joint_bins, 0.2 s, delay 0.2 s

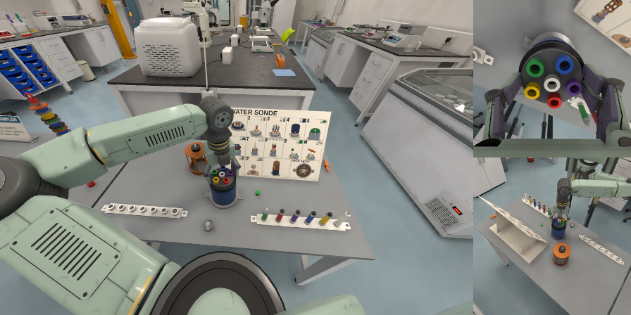R joints -58 107 78 127 70 89 -82, 588 -55 138, 0 0 -100, 20 -98 0, 86. Torso joints 610. Base. Camera 235 -20 581, 68 -17 -71, -24 -97 0

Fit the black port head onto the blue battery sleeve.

129 127 131 128 130 127 130 162 128 128 128 128
